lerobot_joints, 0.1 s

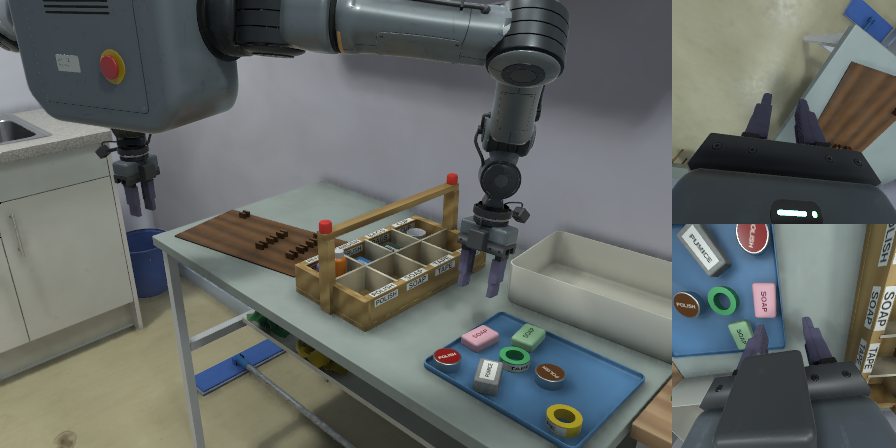R joints 77 75 -117 96 -60 -1 -56, 306 -484 104, -18 6 -98, 24 97 2, 51. L joints 79 72 -122 134 -60 -30 54, 234 310 147, -1 0 -100, 100 -2 -1, 34. Torso joints 561. Base. Camera -674 -751 666, 79 46 -40, 49 -87 -3
{"right_j1.pos": 77.5, "right_j2.pos": 75.4, "right_j3.pos": -117.2, "right_j4.pos": 96.5, "right_j5.pos": -59.6, "right_j6.pos": -0.5, "right_j7.pos": -56.1, "right_grip.pos": 54, "left_j1.pos": 78.8, "left_j2.pos": 71.7, "left_j3.pos": -121.6, "left_j4.pos": 134.2, "left_j5.pos": -59.5, "left_j6.pos": -30.5, "left_j7.pos": 54.1, "left_grip.pos": 37, "t1.pos": 561.3, "forward.pos": 0.0, "left.pos": 0.0, "turn_left.pos": 0.0}

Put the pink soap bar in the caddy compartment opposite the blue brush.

{"right_j1.pos": 74.1, "right_j2.pos": 76.7, "right_j3.pos": -117.4, "right_j4.pos": 92.3, "right_j5.pos": -56.3, "right_j6.pos": 1.9, "right_j7.pos": -52.2, "right_grip.pos": 54, "left_j1.pos": 78.9, "left_j2.pos": 71.7, "left_j3.pos": -121.5, "left_j4.pos": 134.2, "left_j5.pos": -59.6, "left_j6.pos": -30.4, "left_j7.pos": 54.1, "left_grip.pos": 37, "t1.pos": 561.4, "forward.pos": -0.1, "left.pos": 0.1, "turn_left.pos": 0.0}
